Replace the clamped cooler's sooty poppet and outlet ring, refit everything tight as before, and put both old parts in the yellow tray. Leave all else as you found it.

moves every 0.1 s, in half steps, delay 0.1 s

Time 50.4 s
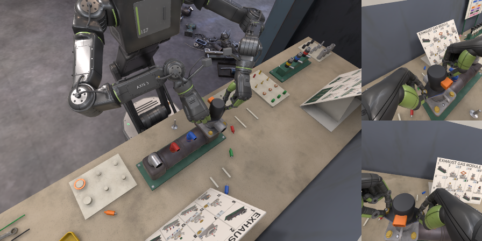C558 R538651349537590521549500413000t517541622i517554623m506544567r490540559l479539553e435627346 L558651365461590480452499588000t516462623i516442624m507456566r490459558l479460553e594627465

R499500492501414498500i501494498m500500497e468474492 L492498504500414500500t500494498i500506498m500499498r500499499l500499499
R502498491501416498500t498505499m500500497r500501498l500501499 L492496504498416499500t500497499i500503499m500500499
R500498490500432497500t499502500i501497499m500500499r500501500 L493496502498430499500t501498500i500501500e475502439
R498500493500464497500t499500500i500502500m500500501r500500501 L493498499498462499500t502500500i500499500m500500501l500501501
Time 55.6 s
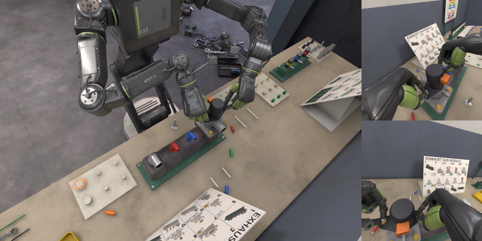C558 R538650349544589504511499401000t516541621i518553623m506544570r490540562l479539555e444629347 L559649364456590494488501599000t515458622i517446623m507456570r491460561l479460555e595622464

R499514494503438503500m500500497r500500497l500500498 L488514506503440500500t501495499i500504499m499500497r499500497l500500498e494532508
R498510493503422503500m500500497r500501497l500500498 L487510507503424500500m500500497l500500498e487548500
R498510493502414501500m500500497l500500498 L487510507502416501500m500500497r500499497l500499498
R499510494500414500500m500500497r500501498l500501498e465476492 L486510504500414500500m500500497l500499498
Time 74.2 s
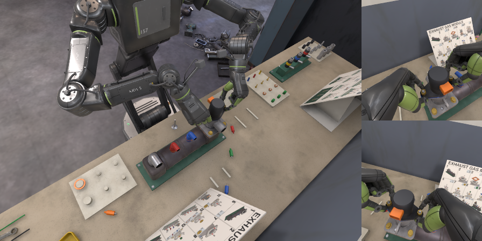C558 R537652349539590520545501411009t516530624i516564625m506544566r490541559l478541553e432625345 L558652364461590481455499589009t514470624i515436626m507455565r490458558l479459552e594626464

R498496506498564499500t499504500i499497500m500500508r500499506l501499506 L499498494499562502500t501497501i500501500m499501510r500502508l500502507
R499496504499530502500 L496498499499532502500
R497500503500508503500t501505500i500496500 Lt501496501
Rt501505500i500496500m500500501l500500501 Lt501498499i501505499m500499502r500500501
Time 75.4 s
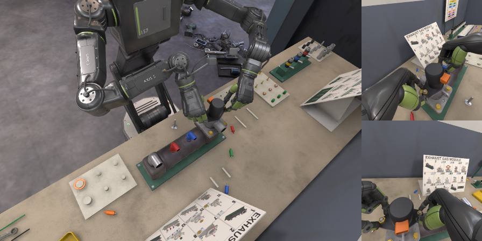C558 R537651349544590505511500401002t515535624i516560625m507544569r490540561l479540556e444627347 L559651364456590495488500599005t515466624i515436625m506456568r490460560l479460555e595623463

R499502494502426501500m500500497l500500498 L490500510501426498500
R499502494502416501500 L489500507500416500500
R504502495501412498500m500500497r500501499l500501499 L489500507499414502500m500499498r500499498l500499499
R505500497501416498500e484478495 L491498505497416500500
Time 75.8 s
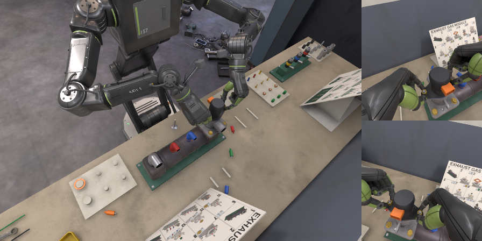C558 R537651348533590527561501421002t516535624i516559625m507544566r490540559l479540553e432625345 L558652365465590474439499579002t513464623i516440624m506456566r490459559l478459553e595625464

R505500497500420497500l500501499 L491496505498420499500
R504498498501444496500t500502499i500498499m500500501 L493496502498444499500t502499500i500502500m500500501r500500501
Rt501500500i500501500r500499500l500499500 L494498501498474499500t501500500i500499500m500501501l500501501
Rt500498500i500503500 Lt501502500i500498500
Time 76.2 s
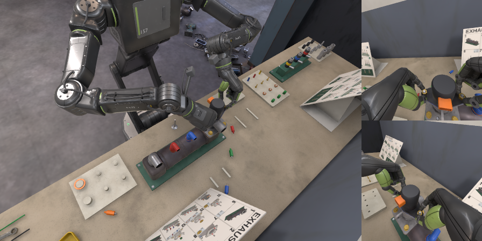C558 R537652348518590540591500458003t516534624i516559624m507544565r490541559l478541553e432622344 L557651365481590461410499543002t512464623i516440625m506456565r490458558l478459552e590628454

Rt500497500i500504500
hold
R499498502t500497500i500501500m500500501r500500501l500500501 L499498502498500499500
R496498502499522502500 L500498500498522499500
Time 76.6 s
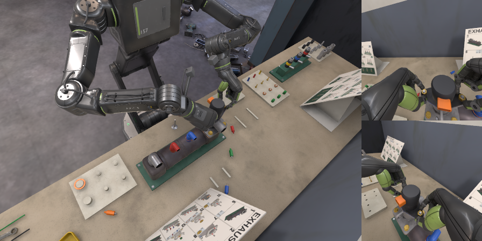C558 R537652348518590540591500458008t516531624i516563624m507544566r490540559l478540553e432622344 L557651365482590461409500542004t513466623i516438625m506456565r490458559l478460553e589628453

R493500505499554502500e486506501 L503500497500554500500i500501500e525486551
R492500507499574502500 L504500498502574501500
R494500508500582500500 L507500498502582501500
R497500507500586500500m500500501r500500501l501500501 L505500497500586500500e518478538
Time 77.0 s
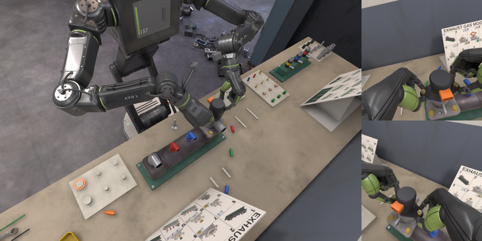C558 R537652348532590529566500425009t516530624i516563624m507544566r490540560l478540554e430623345 L557652364467590473434499575005t514466623i516438625m506456565r490458559l478460553e593626461

R497498507500584500500i499500501m500500502r500500502l501499502 L504500495499582502500i500502499
R497496507500578500500t499504500m499499508r500501506l501499506 L501500496499576502500t501499501i499498500m500500509r500502507l501501506
R496496505499552502500t499505500i499498501l500500505 L495500496499552502500t502499500i500501500
R497498503499520502500t500505500i501495500 Lt502495499i501505499m500500504r500500503l501500503
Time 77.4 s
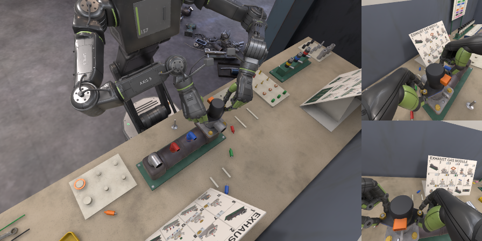C558 R537651349544590505511500401007t514531625i515563626m506543573r490540565l479539559e443627346 L558651364456590495488500599005t514467624i515437625m507457572r490460564l479461558e595622463

Rt501503499i500497499 L493500502500504500500m500500497r500500497l500500498
Rt501509498i501493498m500500498r500500498l500500498 Lm500500497r500500497l501500497
Ri501493498m500500497r500500497l501500497 Lm500500497r500500497l500500498
Rt501508498m500500497 Lm500500497r500500497l500499498
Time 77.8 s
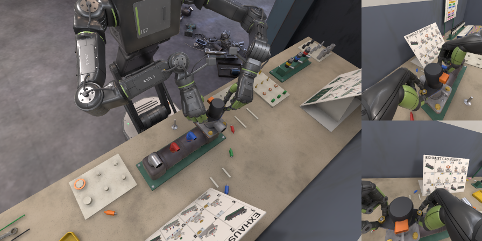C558 R537651349544590504510500400003t515534624i516560625m506543573r490541565l478539559e444627346 L558651364456590495490500600003t514466624i516439624m507457570r490460562l479461556e595622463

Rm500500497r500500497l501501497 Lm500500497l500500498
R499502502500498500500i501494498m500500497r500500497 L494500501501498498500t501495499m500500497r500499498l500499498
R500502500500474500500m500500497l500500498 L492502504501474498500l500499498
R501502496500442500500i501493498m500500497r499500497l500500498e444488490 L492502507503444500500m500499498r499499499e497524510
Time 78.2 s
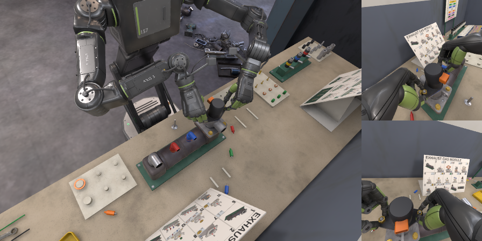C558 R537651349543590505513500401001t515536624i516560625m506544570r491540561l479540555e444627346 L558651364457590494487500599003t514466624i516440624m507457566r491459559l479460553e595622463

R499502494502424501500 L492502509502426501500e489542501
R501502496502416501500t499505498m500500497r500501498l500501498 L492500507500416500500t503496499i500503500r499499499e484536482
R504500495501414498500e464480494 L493500505500412500500t502497499e480524461
R505500497501416498500 L493498505497414500500t502497499i500504499r500499499e476516444
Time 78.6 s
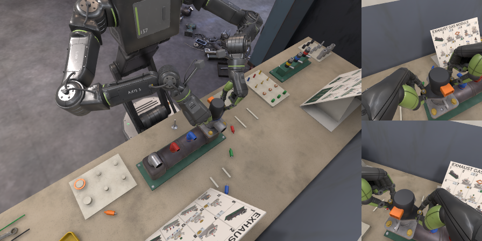C558 R537652348530590531570501428002t516535624i516560625m506544566r490541558l479541553e430622344 L557652365468590470431499572002t514464623i516439625m507456565r490458558l478459552e592629462

R504500498500424497500t499504499i501495498m500501499r500501499 L493498505498422499500t501496499e475504436
R504500501501450496500t500502500i500498500r499500500 L495498503498450499500t501498500i500501500e479500452
Rt501500500i500502500m500500501r500499500 L499498502498480499500t500501500i500499500
R499498504t500498500i499504501 Lt501503500i500498500
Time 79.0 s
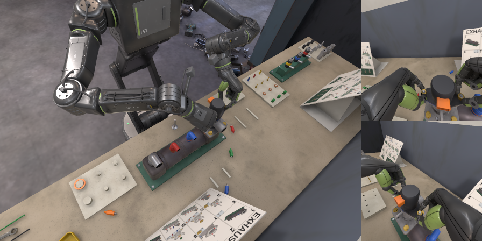C558 R537652348518590540591500458003t516534624i516559625m506544565r490541558l479541552e432621344 L557651365481590460410500543002t513464623i516439625m507456565r490458557l478459552e589629453

Rt500498499i499505500
L499498502
Ri500504500 Li500501500
Rt500499500
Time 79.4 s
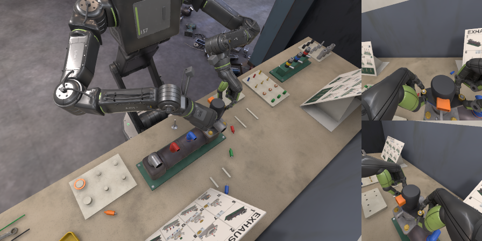C558 R537652348518590540591500458006t516532623i516562625m506544566r490540558l479541552e432621344 L557651365482590460409500542005t514466623i516437625m507456565r490458557l478459552e589630453

R499498502500504500500i500503501 L499498502500502500500
R497500503499530502500e495516503 L502498501500530500500
R493500505500560503500i499502501e492526507 L506500499503562500500
R494500508500578503500e501522506 L506500499503580500500
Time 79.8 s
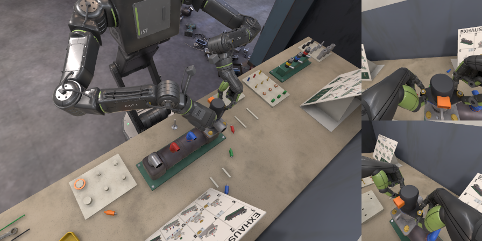C558 R537652348524590537583500445008t516531623i516565626m506544566r490540558l479541552e431622344 L557652364476590464417500555005t514467623i516438625m507456565r490458557l478459552e590629455

R495500509499586502500 L505500497500586500500
R497498507498586499500t500499500i500499499m500500502r500500502l500499502 L505500497499586502500e516474528
R497496507498584499500t499498501l500500503 L504500495499584502500
R497496507500572500500t499502501i500494500m500500508r500500508l500499507 L499500494499572502500t501498501i499498500m499501510r500502509l501502507
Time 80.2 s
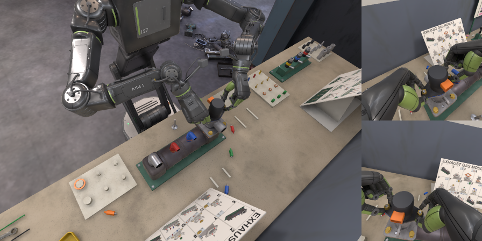C558 R537652349541590516535500406009t516531623i515565625m506544567r491540559l479540553e434627345 L558651364459590486465499594006t514467623i516437625m507456565r490458557l478459552e595624465

R496498505500540500500i500496501 L495500496499540502500
R496500502499512502500t500505500i500495500m500500505 Lt501502501i500499501
R497500500499502502500t501504499i501496499m500500501 L493500502500502500500t501498499i501504499m500499501r500500501l500500501
Rt500509498i501492498m500500498r499500498l501500498 Lt501495498i501508498m500500497r500500497l500500497
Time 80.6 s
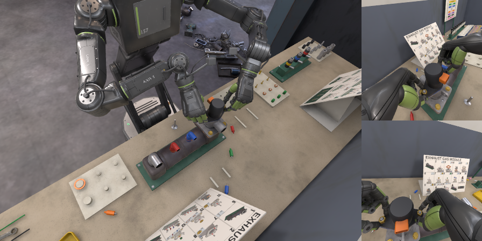C558 R537651349544590504510500400006t515532625i515561626m506544574r491540566l478539560e444628347 L558651364456590496490500600006t515467624i515435625m506457574r490460566l479461559e595623463

Ri501492498m500500497r500500497 Li501508498
Rm500500497l501500497 Lm500500497r500500497
Rt500507498i501493497m500500497r500500497l500500497 Lt501495499m500500497r500500497l501499498
R499500502500490500500m500500497r500500497 L496502502501490498500m500500497l501499498
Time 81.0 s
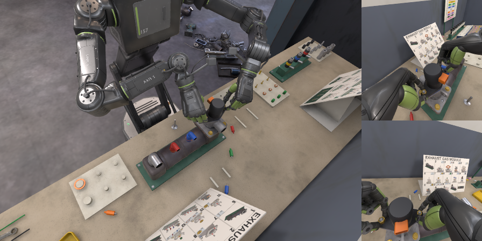C558 R537651349544590504509500400002t515535624i516559625m506544571r490540563l479539556e444628347 L558651364456590496490500600002t515465624i516440624m506457570r490460562l479461556e595623463

R500502500500460500500i501493498m500500497r500500497l500500498 L496502505501460498500m500500497r500500497l501499498
R501502496502430501500t500506498m500500497r500500497l500501498 L495502509502432501500m500500497r500499497l500499498e501510514
R501502496502416501500 L494502511500418500500
R504502495501412498500t499505499m500500497r499501498l500501498e452478492 L494502508500412500500m500499498l500499498
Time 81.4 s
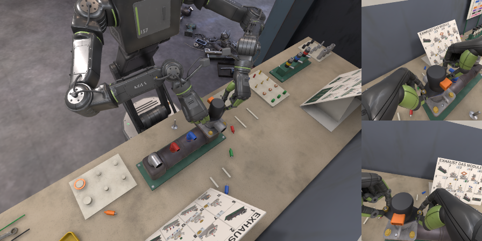C558 R537652348538590520544501410002t516535624i516559626m506544568r491540560l479540554e436627346 L558651364460590482457499590002t515464624i516439624m506457567r490460559l479459553e595624465

R504500498500416497500e473468491 L493500505500414500500i500505499m500499498r500499499
R504500498500420497500 L493498505497418500500
R504500498501436498500t500503499i501496499 L495498503497436500500t501498499i500503499
R503500503501468498500t500501500i500499500m500500501l500500501 L496498502498466499500t501500500i501500500m500501501r500501500l500500501
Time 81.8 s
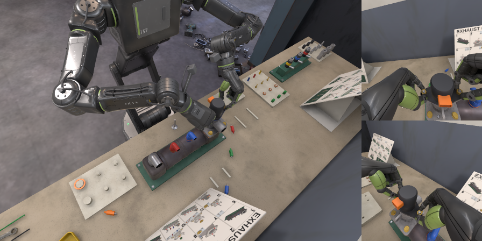C558 R537651348519590539589501455002t516534624i516559625m507544565r490541558l478541553e432622344 L557651365479590461411500546002t514464623i516439625m506456564r490459558l479459552e590628454

Rt500499500i500503500r500500501 Lt501502500i500498500
Rt500497500i499505500 Li500498500
Rt500496499i499505500
hold
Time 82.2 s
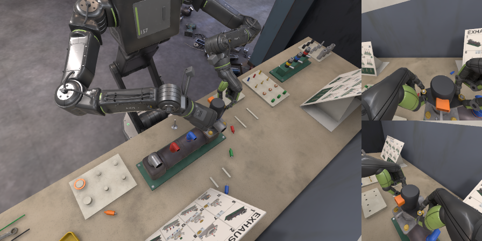C558 R537651348518590540591500458005t516532625i516561625m507544566r490541559l478541554e432622344 L557651365482590460409500542004t514466623i516437625m506457565r490460558l478459553e589628453

Rt500499500i499504501 Li500502500
Ri499504500
R499500502500514500500i499505500 L500500500500514500500
R495502503499544502500i499505501e486506501 L504500498502544501500t501501501
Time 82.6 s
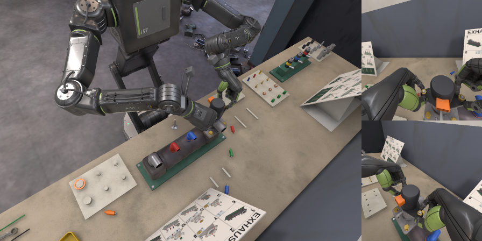C558 R537651348519590540590500457009t516530624i515563625m507544566r490541559l478541554e432622344 L557651365481590460410500543004t514466623i516438625m506457565r490460558l478459553e589628453

R492500507499568502500 L506502499503568500500
R494498508500580500500i500500501m500500501 L506502499500582500500
R497496507500586500500i500498500r500499501l501499501 L505500497500586500500e520476542
R499496507500584500500t500499500m500500502r500500502l501499503 L504500495500584500500
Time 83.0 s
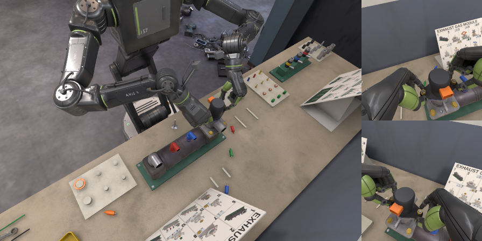C558 R537652349535590525558501418010t516530624i515567626m507544567r490541559l478541554e430623345 L557652364464590476443499582005t516467624i516438625m506457565r490460558l478459553e594626463

R498496506498580499500i500498499m500500502r500500504l501499504 L501500496499580502500
R496498505498562499500t499504500i501492499m499500507r500500506l500499505 L498500496499560502500t500498500i500501500m500500509r500500508l501502507e499492486
R497498503500530500500 L496500499499528502500t500493498i500505498m500500506r500500506l501502505
Rm500500505 Lt500493498i500506499m500499501r500499501l500501501
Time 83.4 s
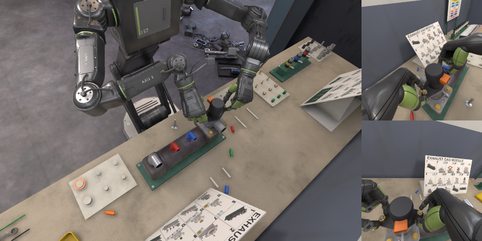C558 R537651349545589504511500401008t514530625i515562626m506543571r490540565l478539559e442626346 L558651364457590495489500599004t515467624i516438625m506457570r490460562l479460556e595622463

Rt501503499i500498499m500500501 Li501506499m500500497r500500497l500500498
Rt501507498i501494498m500500498r500500498l501501498 Lm500500497r500500497l500500498
Rm500500497r500500497 Lt501494499m500500497r500500497l501499498
R499500502t501508498i501494498m500500497r500500497l501500497 Lm500500497l501499498
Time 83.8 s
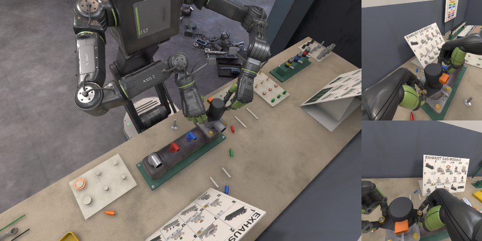C558 R537651349544590504510500400004t515533624i516559625m506544572r490540564l479540558e444626346 L558651364456590495490501599002t515465624i516440625m506457568r490460560l479460555e595622463

Ri501494498m500500497r500500497l501500498 Lt501493498m500500497l500499498
Rm500500497r500500497l500500498 Li500505498m500499498r499499499l500499498
Rm500500497r500500497l500500498
R500500500500482500500m500500497r500500497l500500498 L495504503503484500500
R500502497500452500500m500500497l501501498 L493504505503454500500r500499499e497520510
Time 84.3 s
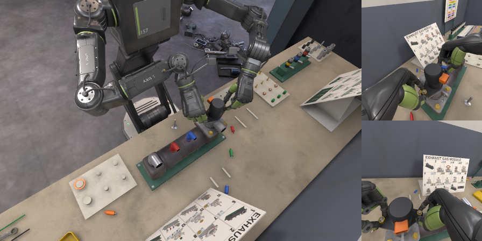C558 R537651349544590504510500400003t515534624i516559625m506544569r490540561l479540555e444626346 L558651364456590495490501599002t514465624i516440625m506456565r490459558l479459553e595622463

R501502496500428500500 L492502509501430498500e489544507
R501502496500418500500t499504499m500500497r500501499l500501498 L492502509500416500500e485540490
R503500497500414500500 L492500507500412500500
R504500498501416498500e481478495 L493498505499416502500
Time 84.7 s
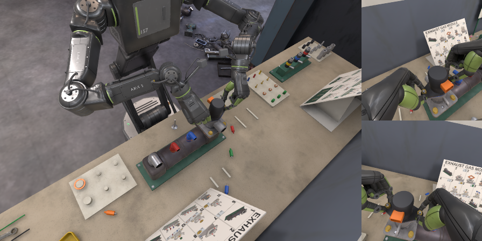C558 R537651348534590526560500420002t516535624i516559625m506544565r490541559l479541553e431623344 L558651365465590475440499580002t514464623i516439625m506455565r490458557l479459552e593629462

R505500497501420498500r500501499 L492498504497418500500t503495499i501506499e473508435
R504498498501442498500t500502499i500497499 L493498502498440499500t501498500i500503500e478498444
R502498501501474498500t501500500i500501500r500499500 L497498500498472499500t501500500i500499500
Rt501498500i500503500r500499501 Lt501503500i500498500
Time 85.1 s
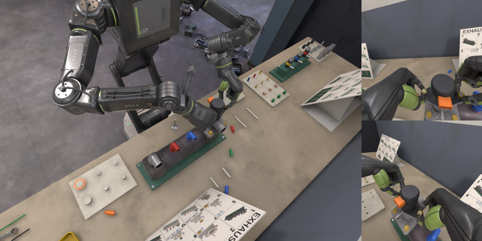C558 R537651348518590539590501456003t515534624i516559625m506544564r490542558l478541552e432621344 L557651365480590461410500545002t513464624i515439625m506456565r490458557l479459552e589629454

Rt500498500i500503500
Li500498500
Li500501499
R496500502500520500500i500501500e495516503 L500500500500520500500
